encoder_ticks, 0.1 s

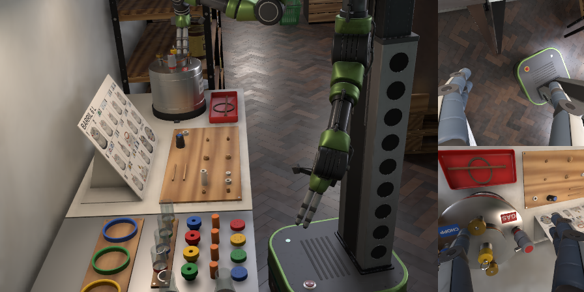R joints 26 10 98 -24 -101 -108, 479 -422 268, 7 26 -96, 22 94 27, 126, tips 0 -78 144, 12 74 147, -12 74 147. L joints 58 -5 64 15 -107 -8, 240 339 12, 21 -27 -94, -52 -84 12, 126, tips 0 75 145, 12 -74 147, -12 -74 147. Torso joints 817. Base. Camera 670 1498 868, -14 -87 -47, -98 19 -6
2341,2162,3160,1772,904,816,126,0,-78,144,12,74,147,-12,74,147,2711,1993,2775,2217,830,1956,126,0,75,145,12,-74,147,-12,-74,147,817,0,0,2048

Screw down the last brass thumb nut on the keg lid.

2356,2162,3157,1770,905,808,126,0,-78,144,12,73,146,-12,74,147,2708,1994,2772,2219,832,1959,126,0,75,145,12,-74,147,-12,-74,147,817,-1,0,2048
